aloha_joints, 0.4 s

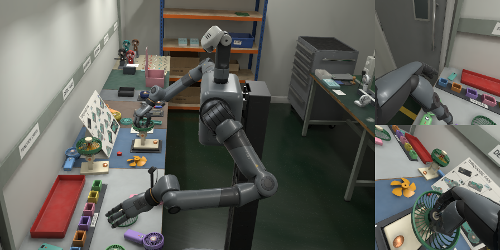R joints 2 89 -43 82 -32 31 97, 464 -483 144, -1 1 -100, 84 54 0, 32, tips 16 21 124, 26 70 124, 6 70 124, -13 40 59. L joints -42 30 31 122 -119 43 -145, 395 404 234, 45 -46 -76, -71 -70 1, 96, tips 17 13 122, 29 -106 123, 6 -107 125, -18 -107 121. Torso joints 780. Base. Camera 142 1462 1128, 2 -90 -44, -100 -5 4
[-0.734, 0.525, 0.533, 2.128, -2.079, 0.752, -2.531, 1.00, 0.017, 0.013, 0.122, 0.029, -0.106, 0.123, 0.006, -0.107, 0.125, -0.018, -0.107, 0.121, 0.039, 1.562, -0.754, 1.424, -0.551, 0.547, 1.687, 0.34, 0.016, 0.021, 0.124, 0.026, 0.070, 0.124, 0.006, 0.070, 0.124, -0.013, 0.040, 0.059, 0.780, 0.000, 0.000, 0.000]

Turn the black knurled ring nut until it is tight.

[-0.733, 0.525, 0.533, 2.130, -2.081, 0.753, -2.529, 1.00, 0.017, 0.013, 0.122, 0.029, -0.106, 0.124, 0.006, -0.107, 0.125, -0.018, -0.107, 0.121, 0.168, 1.709, -1.011, 1.630, -0.615, 0.120, 2.222, 0.18, 0.018, 0.037, 0.120, 0.025, 0.062, 0.123, 0.006, 0.063, 0.122, -0.013, 0.041, 0.057, 0.780, 0.000, 0.000, 0.000]
